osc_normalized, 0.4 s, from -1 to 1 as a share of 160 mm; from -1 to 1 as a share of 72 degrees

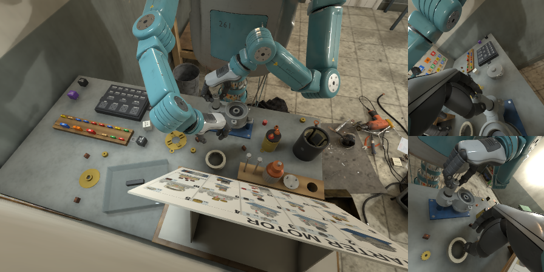R 535 5 132, 0 0 -100, -63 78 0, 35, tips 15 22 124, 21 72 125, 4 72 125. L 388 -16 153, 0 -2 -100, -34 94 -2, 18, tips 15 -30 124, 24 -63 125, 6 -62 125. Base. Camera 847 83 668, -49 -16 -85, -26 97 -4

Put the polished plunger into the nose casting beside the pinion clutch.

[0.000, 0.000, 0.000, 0.000, 0.000, 0.000, 0.25, 0.000, 0.000, 0.000, 0.000, 0.000, 0.000, 0.000, 0.000, 0.000, 0.003, 0.003, -0.035, -0.010, 0.006, 0.000, 0.93, 0.000, 0.000, 0.000, 0.000, 0.000, 0.000, 0.000, 0.000, 0.000, 0.000, 0.000, 0.000]
